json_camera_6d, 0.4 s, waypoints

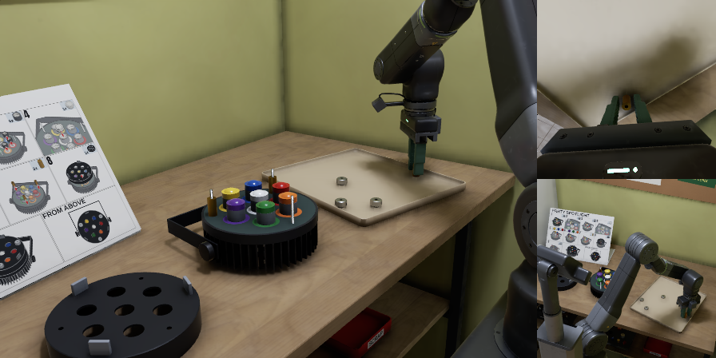R 328 -27 1160, 4 94 34, -6 -34 94, 26. Base. Camera 414, -4 -94 -34
{"arm": {"position": [0.328, -0.027, 1.160], "rotation": [-0.998, 0.058, -0.038, -0.055, -0.338, 0.940], "gripper": 0.026}, "base": [0.000, 0.000, 0.000]}

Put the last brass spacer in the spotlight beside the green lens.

{"arm": {"position": [0.328, -0.025, 1.161], "rotation": [-0.998, 0.058, -0.037, -0.055, -0.339, 0.939], "gripper": 0.000}, "base": [0.000, 0.000, 0.000]}
